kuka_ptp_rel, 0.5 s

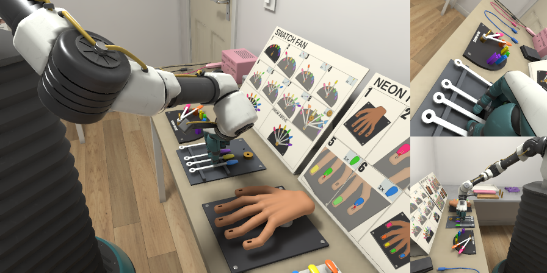R joints -16 57 85 99 -52 -73, 320 -457 803, 4 5 -100, 66 74 6, 4, tips 15 33 124, 15 60 126, 7 43 74, -10 40 66, -22 39 59. Torso joints 430. Base. Camera -253 -819 1299, 70 47 -54, 56 -83 0

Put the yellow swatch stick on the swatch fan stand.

GRIP(0.0)
SET_thumb({thumb_x 0.0, thumb_y 5.2, thumb_z 0.0})
SET_index({index_x 1.6, index_y -8.3, index_z 0.3})
